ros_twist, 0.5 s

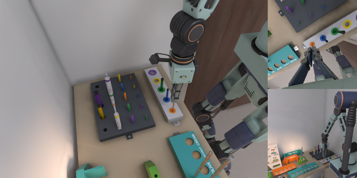R 383 68 93, 0 0 -100, -9 -100 0, 2. Base. Camera 538 466 608, -1 -67 -75, -99 9 -6

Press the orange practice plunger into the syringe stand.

twist: {linear: {x: 0.000, y: 0.000, z: -0.010}, angular: {x: 0.00, y: 0.00, z: 0.14}}
gripper: {position: 0.000}
cmd_vel: {linear: {x: 0.000, y: 0.000}, angular: {z: 0.000}}
